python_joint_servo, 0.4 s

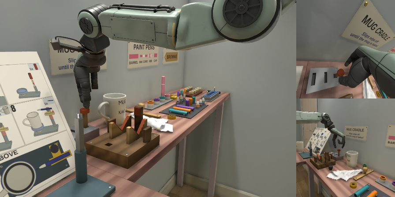R joints 38 36 60 -23 -66 39, 619 -487 125, 0 0 -100, 29 -96 0, 27, tips 19 24 149, 20 88 150, 8 52 90, -14 48 80. Torso joints 749. Base. Camera 513 215 299, -13 -96 -23, -99 13 3
arm.servo_j([0.656, 0.628, 1.044, -0.397, -1.150, 0.685])
arm.gripper.move(0.027)
arm.move_thumb(0.019, 0.024, 0.149)
arm.move_index(0.020, 0.088, 0.150)
arm.move_middle(0.008, 0.052, 0.090)
arm.move_ring(-0.014, 0.048, 0.080)
torso.move(0.749)
base.move(0.000, 0.000, 0.000)

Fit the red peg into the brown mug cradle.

arm.servo_j([0.658, 0.631, 0.985, -0.406, -1.099, 0.707])
arm.gripper.move(0.016)
arm.move_thumb(0.019, 0.033, 0.149)
arm.move_index(0.020, 0.080, 0.150)
arm.move_ring(-0.014, 0.049, 0.080)
